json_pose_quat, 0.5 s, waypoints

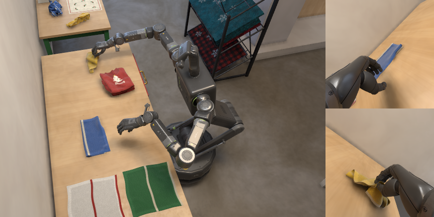R 576 -612 854, 46 -5 -88, 88 -8 47, 0, tips 13 47 121, 25 55 125, 4 60 127, -13 50 122, -27 52 110. L 530 127 882, 25 -8 -97, -91 32 -26, 33, tips 15 -23 125, 21 -71 125, 4 -71 125, -13 -72 122, -28 -74 109. Base. Camera 708 1130 2383, -24 -57 -78, -95 31 6
{"right": {"position": [0.576, -0.612, 0.854], "rotation": [0.178, 0.719, 0.653, 0.161], "gripper": 0.000, "thumb": [0.013, 0.047, 0.121], "index": [0.025, 0.055, 0.125], "middle": [0.004, 0.060, 0.127], "ring": [-0.013, 0.050, 0.122], "little": [-0.027, 0.052, 0.110]}, "left": {"position": [0.530, 0.127, 0.882], "rotation": [0.077, -0.576, 0.807, -0.106], "gripper": 0.033, "thumb": [0.015, -0.023, 0.125], "index": [0.021, -0.071, 0.125], "middle": [0.004, -0.071, 0.125], "ring": [-0.013, -0.072, 0.122], "little": [-0.028, -0.074, 0.109]}, "base": [0.000, 0.000, 0.000]}

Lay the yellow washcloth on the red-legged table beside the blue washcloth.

{"right": {"position": [0.577, -0.612, 0.854], "gripper": 0.007, "thumb": [0.015, 0.034, 0.125], "index": [0.021, 0.057, 0.125], "middle": [0.004, 0.057, 0.126], "ring": [-0.013, 0.058, 0.122], "little": [-0.027, 0.059, 0.110]}, "left": {"index": [0.021, -0.072, 0.125], "middle": [0.004, -0.070, 0.125], "ring": [-0.012, -0.071, 0.122]}}
